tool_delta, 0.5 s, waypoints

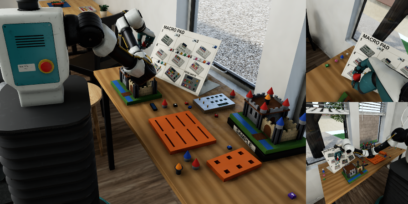R -52 537 1549, -15 97 19, 75 -1 66, 17, tips 15 31 124, 24 61 126, 6 64 125, -10 43 56, -22 41 51. Base. Camera 728, 0 50 87, 100 0 0

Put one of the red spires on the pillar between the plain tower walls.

R470446544503492477485t502507499i499496499m500496498r500499501l500500500 B500500500
